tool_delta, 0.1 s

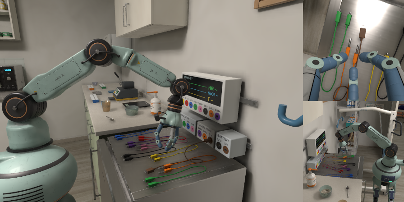R 59 376 723, -23 95 -22, -18 18 97, 26, tips 0 -21 147, 18 11 147, -18 10 146. Base. Camera 483, 0 24 97, 100 0 0

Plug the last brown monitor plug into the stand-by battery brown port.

R514495508502512476499t500500500i500500500m500500500 B500500500
